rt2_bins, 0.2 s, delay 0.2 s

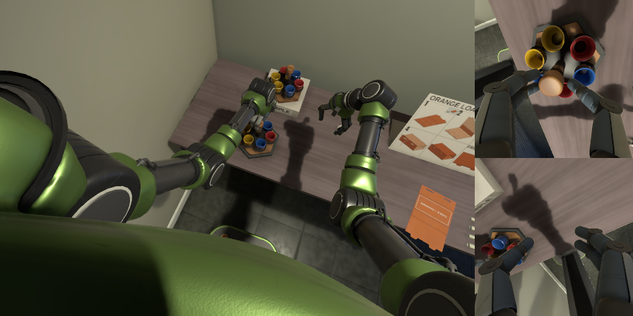R 650 -160 1061, -1 -2 -100, -43 -90 2, 63, tips 0 -40 145, 12 40 147, -12 39 147. L 620 107 967, -19 7 -98, 92 -33 -20, 41, tips 0 30 145, 12 -29 146, -12 -29 146. Base. Camera 91 20 1816, 37 13 -92, 34 -94 0

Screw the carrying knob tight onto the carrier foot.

0 128 128 128 128 128 128 127 128 128 128 128 128 128 128 128 128 128 128 128 128 128 124 190 128 126 128 128 130 128 128 130 128 128 128 128
